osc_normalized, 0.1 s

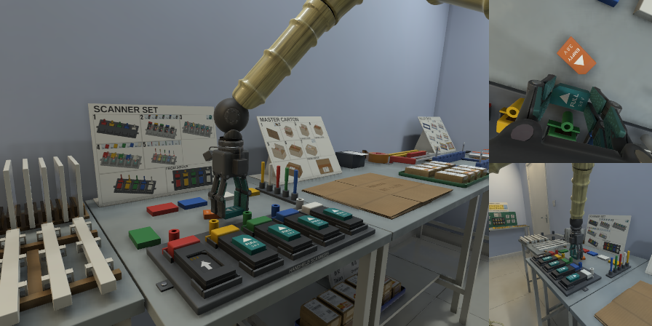R 720 -136 47, 0 0 -100, -8 -100 0, 61. Base. Camera 187 332 297, 71 -68 -19, -69 -72 2

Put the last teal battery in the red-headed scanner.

[-0.037, 0.040, 0.067, 0.002, 0.000, -0.077, 0.08, 0.000, 0.000, 0.000]
